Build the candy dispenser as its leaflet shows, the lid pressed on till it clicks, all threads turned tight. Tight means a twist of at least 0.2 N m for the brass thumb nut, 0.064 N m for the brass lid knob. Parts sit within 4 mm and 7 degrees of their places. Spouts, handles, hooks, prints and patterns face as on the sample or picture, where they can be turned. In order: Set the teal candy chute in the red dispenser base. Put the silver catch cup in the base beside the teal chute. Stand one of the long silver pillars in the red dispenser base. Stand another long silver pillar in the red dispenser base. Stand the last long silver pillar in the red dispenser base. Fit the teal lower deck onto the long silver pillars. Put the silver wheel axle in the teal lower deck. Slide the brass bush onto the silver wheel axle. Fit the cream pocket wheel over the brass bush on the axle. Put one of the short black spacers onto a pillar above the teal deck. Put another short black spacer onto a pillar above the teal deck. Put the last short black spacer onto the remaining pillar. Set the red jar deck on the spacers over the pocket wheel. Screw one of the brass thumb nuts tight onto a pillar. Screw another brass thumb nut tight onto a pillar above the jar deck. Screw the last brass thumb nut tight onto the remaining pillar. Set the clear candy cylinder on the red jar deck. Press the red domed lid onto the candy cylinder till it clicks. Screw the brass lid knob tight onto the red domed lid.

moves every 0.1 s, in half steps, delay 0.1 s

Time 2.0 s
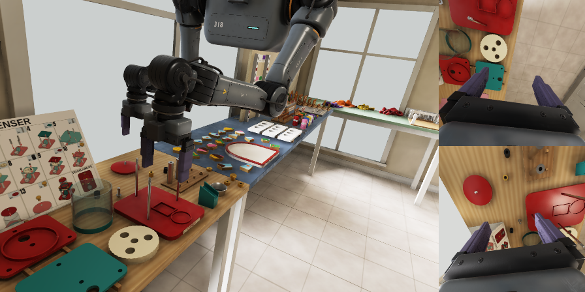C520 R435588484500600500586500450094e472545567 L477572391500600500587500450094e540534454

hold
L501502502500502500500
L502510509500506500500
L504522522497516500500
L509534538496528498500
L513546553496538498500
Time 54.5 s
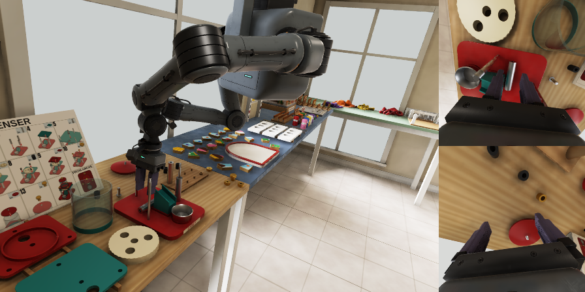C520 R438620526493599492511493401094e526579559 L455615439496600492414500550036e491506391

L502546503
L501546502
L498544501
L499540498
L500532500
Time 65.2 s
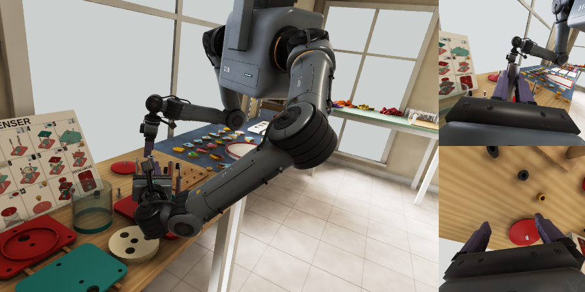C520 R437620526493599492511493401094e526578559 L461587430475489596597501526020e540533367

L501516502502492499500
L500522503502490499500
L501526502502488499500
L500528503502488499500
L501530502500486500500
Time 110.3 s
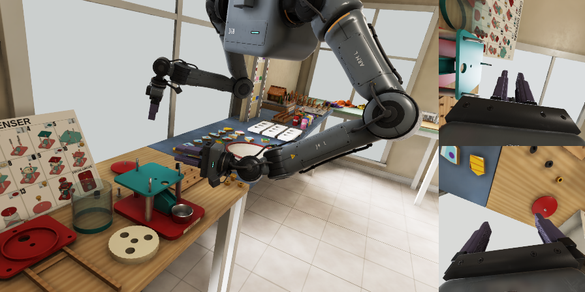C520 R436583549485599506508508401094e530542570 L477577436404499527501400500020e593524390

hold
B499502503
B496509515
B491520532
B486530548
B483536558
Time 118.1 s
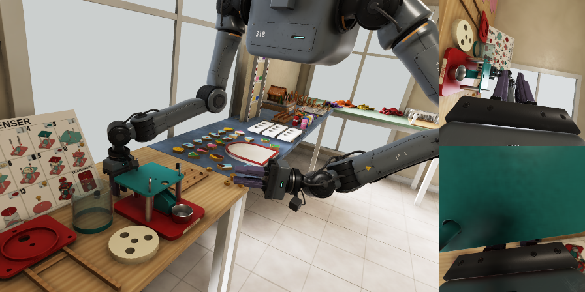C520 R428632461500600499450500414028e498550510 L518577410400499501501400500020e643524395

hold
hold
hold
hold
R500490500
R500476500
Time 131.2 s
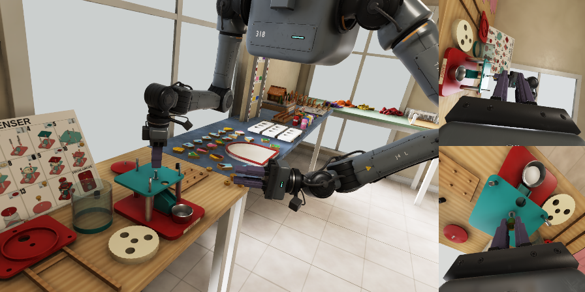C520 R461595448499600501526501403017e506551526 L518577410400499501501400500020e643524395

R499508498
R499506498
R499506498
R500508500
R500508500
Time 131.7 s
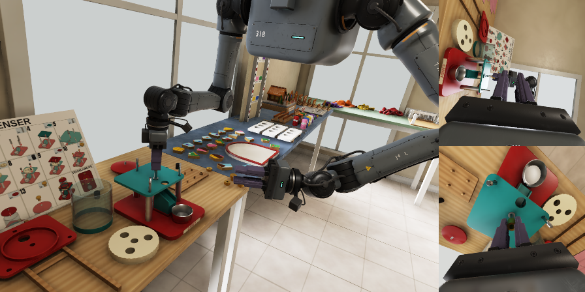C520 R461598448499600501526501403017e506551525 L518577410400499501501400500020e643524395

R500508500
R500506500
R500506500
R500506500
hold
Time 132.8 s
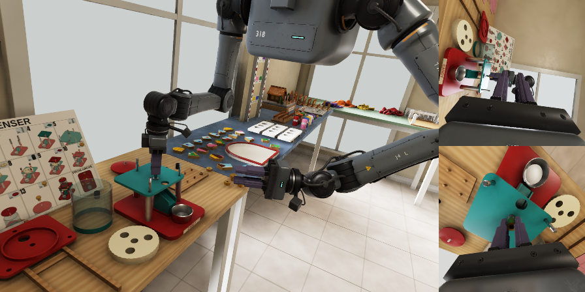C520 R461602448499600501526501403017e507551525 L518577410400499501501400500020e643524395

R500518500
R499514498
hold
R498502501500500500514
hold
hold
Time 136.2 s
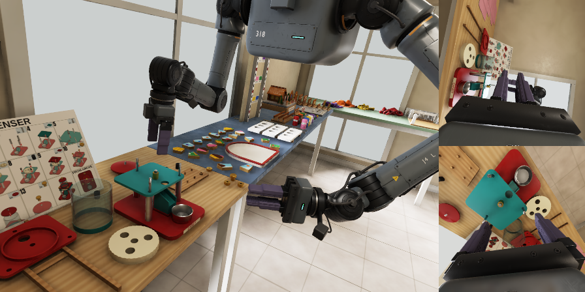C520 R463576437493600497550501413094e500551519 L525577385400499501501400500020e644517388

R533506402494430522500e469492463
R542510397497422525500e464488459
R548514395499412528500e462484456
R554520399500406533500e462482456
R557528406504402535500
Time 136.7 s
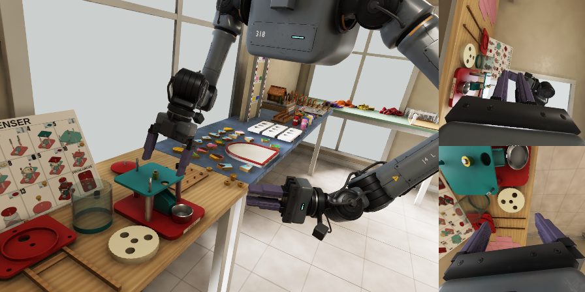C520 R473579409476596483594518469094e490548508 L525577385400499501501400500020e644517388

R557538416509400538500
R552546430512398542500e454470457
R540556447516398543500e455470461
R526566462520402545500e456468463
R507572477525406546500e458464462
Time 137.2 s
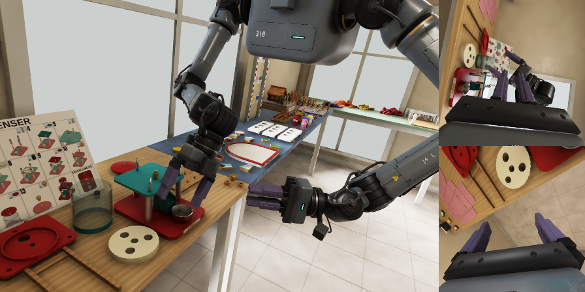C520 R487591389465587465565549558094e478540495 L525577386400499501501400500020e644517388

R487576490528412547500e459462466
R466574501530418545500e460462470
R448568512532426541500
R435560517532436539500
R428550517529444535500
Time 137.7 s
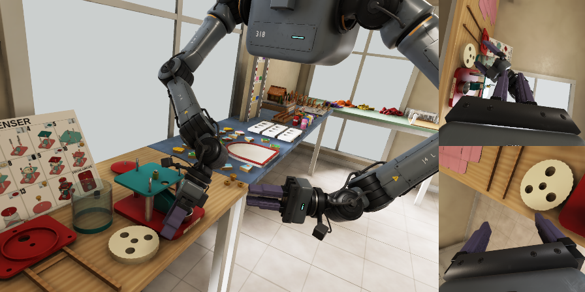C520 R479611389458581459482537591094e467530486 L525577385400499501501400500020e645517388

R425540520529452531500
R427530520525462526500
R435520517521470521500
R447512513518478517500
R463508508511486512500
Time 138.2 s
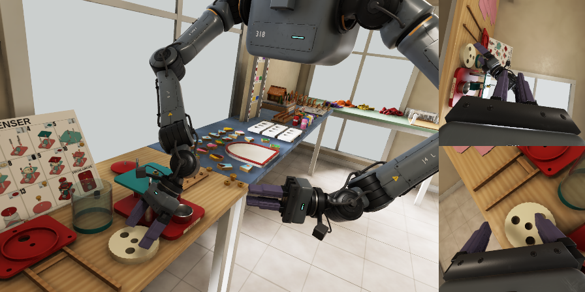C520 R459620394453579461442505581094e460522481 L525577385400499501501400500020e645517388

R484504505
R497500502501498502500
R500500500
hold
hold
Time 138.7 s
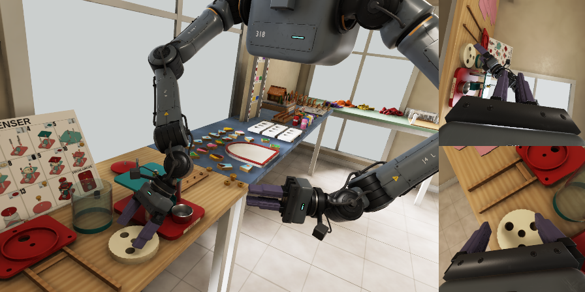C520 R456621395451579462438500578094e459520481 L525577385400499501501400500020e645517388

R503508500
R502516499
R502526499
R502530499
R504528499
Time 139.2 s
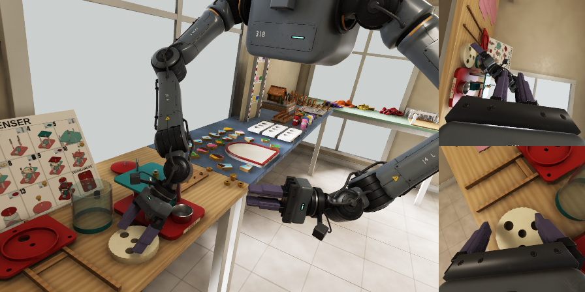C520 R456625395452579462438500579094e462522480 L525577385400499501501400500020e645517388

R502522499
R500518500
R498514501500502500500
R500508500
R502502499
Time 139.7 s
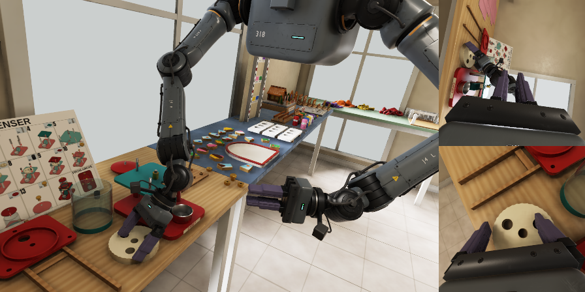C520 R456631395451579462439500579094e467524478 L525577386400499501501400500020e645517388

hold
R500500500500500500484
R500500500
hold
hold
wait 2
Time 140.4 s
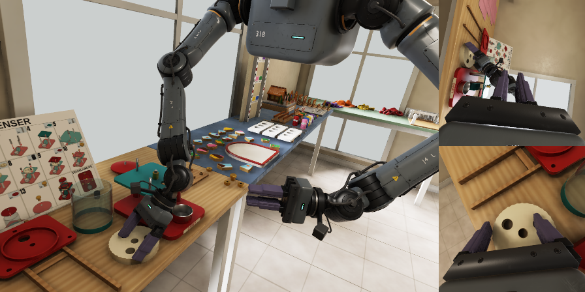C520 R456631394451579462439500579088e467524478 L525577385400499501501400500020e645517388

hold
hold
R500490500
R500478500
R499456498
R500436500
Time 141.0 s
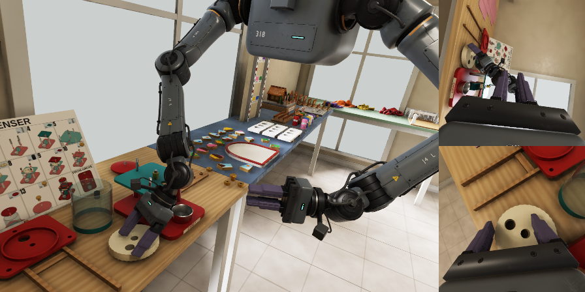C520 R456627394451579463439499579078e465523478 L525577385400499501501400500020e645517388

R497420500
R498446501
hold
R503502500
hold
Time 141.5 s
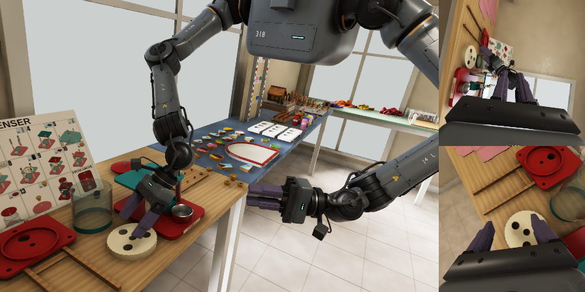C520 R456614395451579462439500579078e456519483 L525577385400499501501400500020e644517388

R499500498
R500500500500500500516
R500504503
R496510505
R490520510500502500500
R488526514500504500500
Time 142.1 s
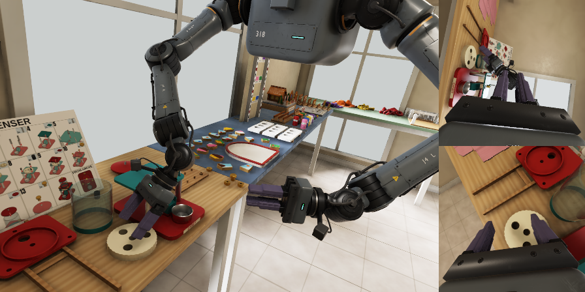C520 R456615395451579462439500579078e456519482 L525577385400499501501400500020e645517388

R490524513
R493518508500502500500
R495510504
hold
hold
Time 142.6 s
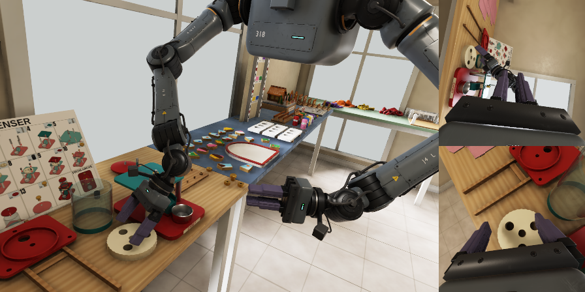C520 R454621398450579463441500581094e458520483 L525577385400499501501400500020e645517388

hold
hold
R500508500
R502516499
R504526499
R504532499
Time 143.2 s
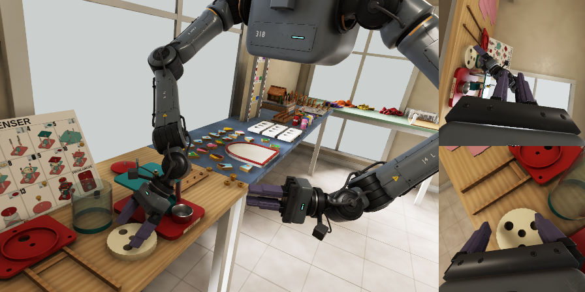C520 R454623398450579464441500581094e459521482 L525577385400499501501400500020e644517388

R503528500
R500522500
R499516498
R500514500
R501510502
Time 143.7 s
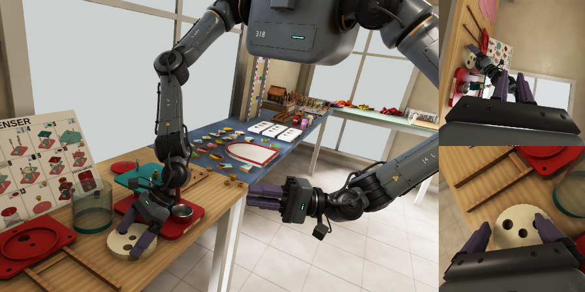C520 R454630397450579464441500581094e464524480 L525577385400499501501400500020e645517388

hold
hold
R500498500500502500484
hold
R502500499500500500500
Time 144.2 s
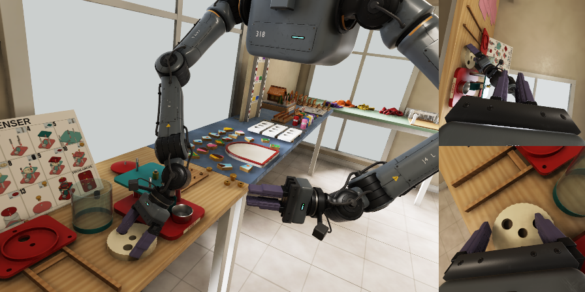C520 R454630398450579464441500581094e465524480 L525577385400499501501400500020e645517388

hold
hold
hold
hold
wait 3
R501502502
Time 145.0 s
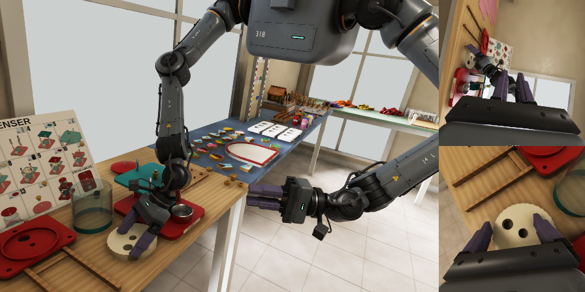C520 R454630397450579464441499581088e465524480 L525577385400499501501400500020e645517388

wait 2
R501496502
R501486502
R501474502
R502466503
R500452503
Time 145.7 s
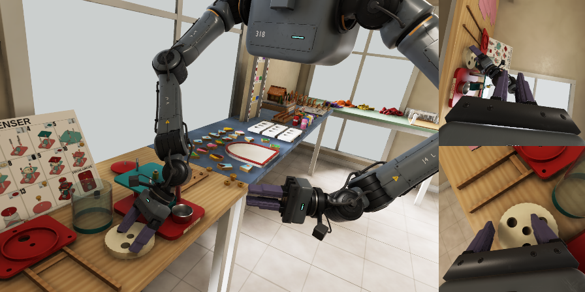C520 R454627398450579464441500581078e463523481 L525577385400499501501400500020e644517388

R498450497
R499474498
hold
hold
hold
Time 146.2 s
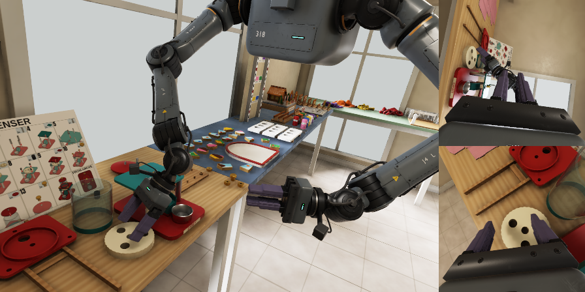C520 R454619398450579464441500581078e457520483 L525577385400499501501400500020e645517388

R497502502502502499479
R495506506504504495500
R490510507506506491500
R489512508506508488500
R489512508507508487500
R488514511509508486500
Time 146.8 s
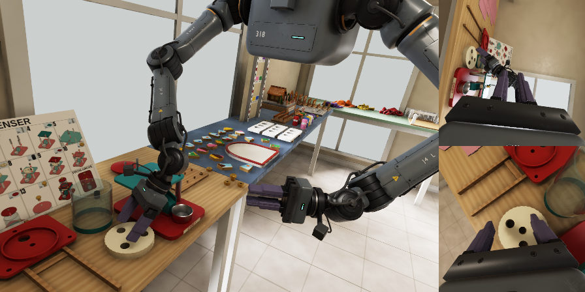C520 R452621399454583469445501583070e458521484 L525577385400499501501400500020e645517388

R488512511509510486500
R488512511509510488500
R487516510509508488500
R490518510507508487500
R493520508506506491500
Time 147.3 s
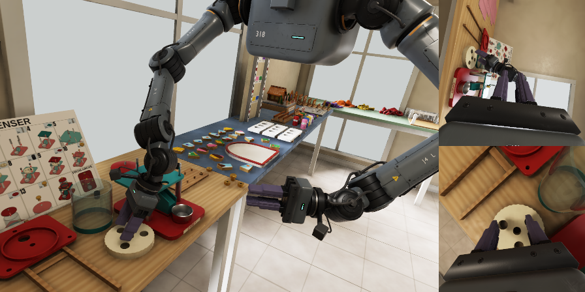C520 R449625402462590479452500588057e460523483 L525577385400499501501400500020e645517388

R496522505504504495500
R497522502
R499518498
R503510498
R508504497
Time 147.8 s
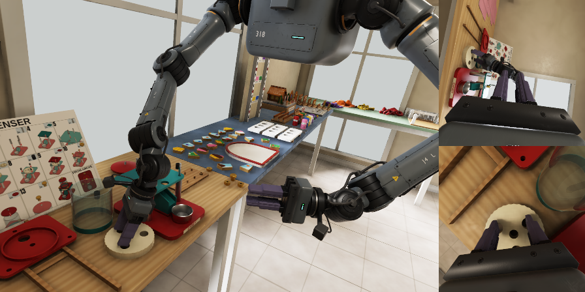C520 R448631403466593483455500589057e464524480 L525577385400499501501400500020e645517388

R516502491500498500500
R526500485500496500500
R539500478500496500500
R545502473500496500500
R549502472500496500500
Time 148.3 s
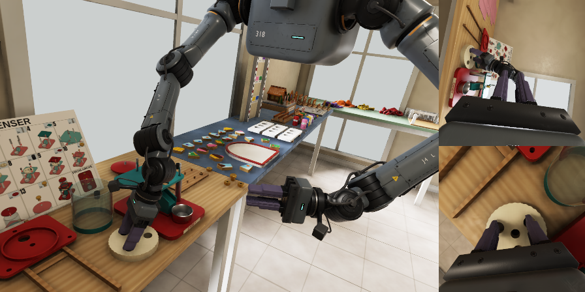C520 R453631400466593483453500588057e467524477 L525577385400499501501400500020e644517388

R548500474500496500500
R537500476500496500500
R531500481499496498500
R520500487
R511498494
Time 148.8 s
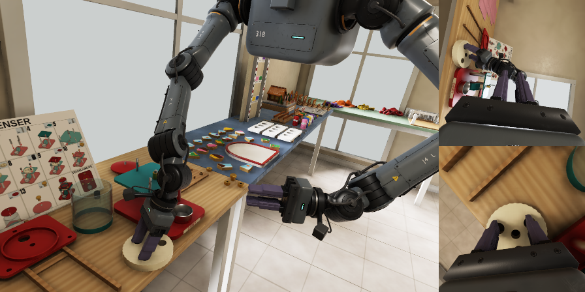C520 R464631393467593481450500587057e475524471 L525577385400499501501400500020e645517388

R503492498500500500500
R497482500
R496466501
R498454501
R498450501
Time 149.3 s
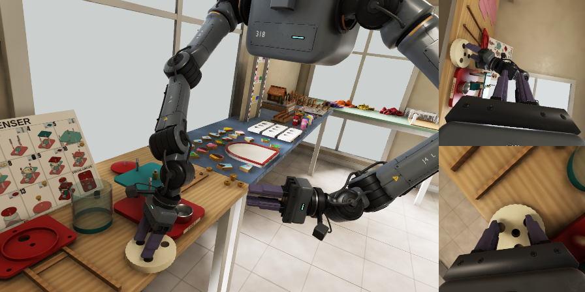C520 R465627392467593481450500586057e473524472 L525577385400499501501400500020e645517388

R499452498
R499464498
R500480500
hold
hold
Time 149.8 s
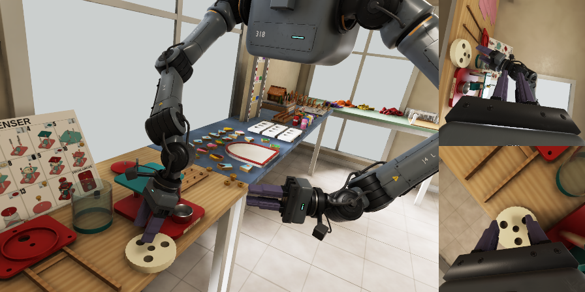C520 R465616393467593481450500586057e466522475 L525577385400499501501400500020e644517388

hold
R498492497
R496480491
R489462483
R486446475
R480428467
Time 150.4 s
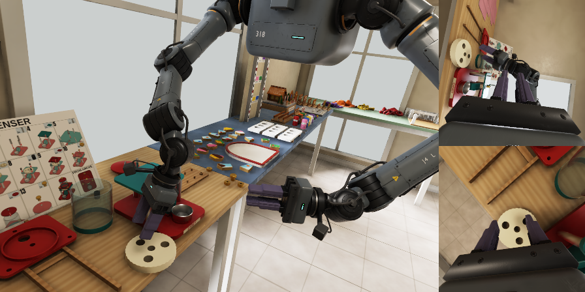C520 R464612391468593481449500586057e465520474 L525577385400499501501400500020e644517388

R478416461
R477410457
R477408457
R476408458
R477412460
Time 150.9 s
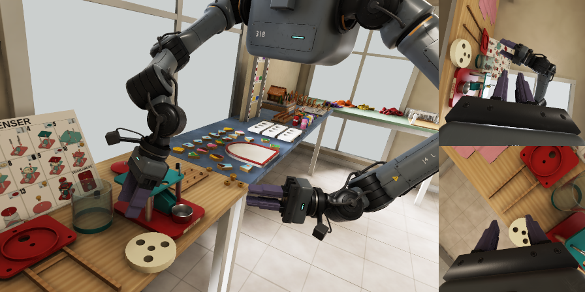C520 R458589380468593481450500586057e464511467 L525577385400499501501400500020e645517388

R481424465
R484440472
R488458481
R493474488
hold
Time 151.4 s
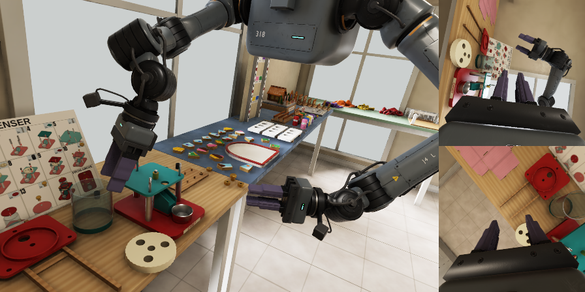C520 R453570372468593481450500586057e465500459 L525577385400499501501400500020e645517388

hold
hold
R500500500 B501496500
B504484500
B508468500
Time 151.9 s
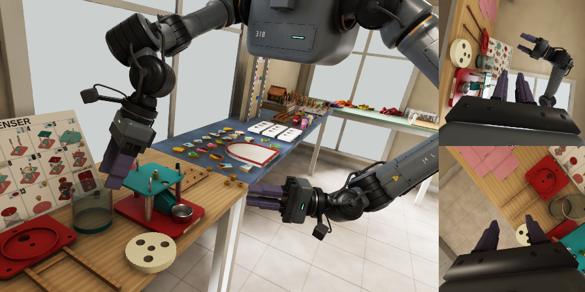C520 R452569371468593481450500586057e464499459 L525577386400499501501400500020e644517388

B511457500
B512453499
B511458499
B508470500
B504486500
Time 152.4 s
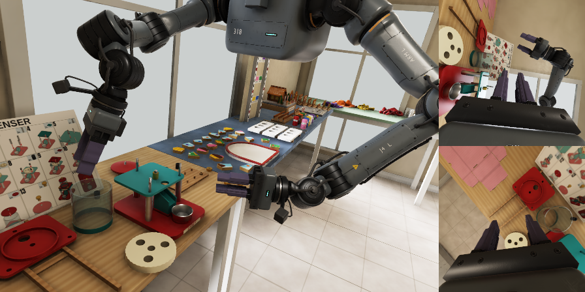C520 R433569383467593481450500586057e446499470 L505577397400499501501400500020e625517400

hold
hold
hold
hold
hold
